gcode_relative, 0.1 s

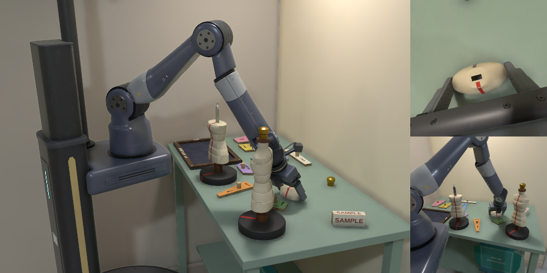R 428 -385 22, 54 2 -84, 4 -100 0, 87. Base. Camera -508 -1314 638, 52 79 -31, 83 -56 -2

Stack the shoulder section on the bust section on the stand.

G91 G1 X-1.7 Y6.2 Z18.1 A0.0 B0.5 C-0.5 S82.8
